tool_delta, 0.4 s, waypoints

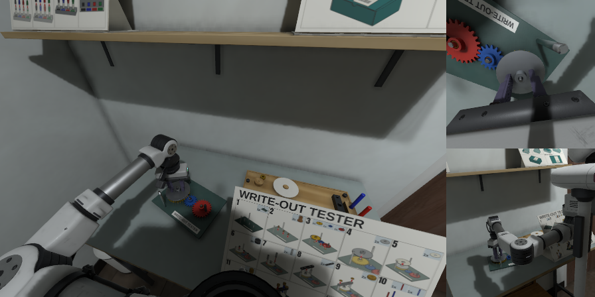R -190 527 393, 0 100 0, -99 0 -11, 34. Base. Camera 1474, 0 63 78, 100 0 0

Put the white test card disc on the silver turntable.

R500500485500500500500 B500500500
